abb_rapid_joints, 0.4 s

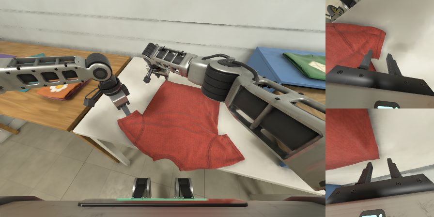R joints 80 -11 -89 34 51 -73 75, 650 1 840, 49 -21 -85, 39 92 0, 43. L joints 88 48 -98 113 84 -76 13, 410 166 841, 5 -7 -100, 80 60 -1, 41. Torso joints 352. Base. Head 0 52. Camera 115 0 1218, 62 0 -78, 0 -100 0
T_ROB_R: MoveAbsJ [79.6,-11.2,-89.0,33.6,51.0,-72.9,74.8], vmax, fine, tool0;
T_ROB_R: g_MoveTo 42.8;
T_ROB_L: MoveAbsJ [87.7,48.3,-98.5,112.9,83.8,-76.1,12.5], vmax, fine, tool0;
T_ROB_L: g_MoveTo 40.7;
Set_torso [351.9];
Set_base [0.0,0.0,0.0];
Set_head [0.1,51.6];

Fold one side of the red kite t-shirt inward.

T_ROB_R: MoveAbsJ [78.4,-11.2,-89.8,33.7,49.4,-71.7,76.1], vmax, fine, tool0;
T_ROB_L: MoveAbsJ [86.3,48.3,-99.1,112.5,82.2,-74.9,12.4], vmax, fine, tool0;
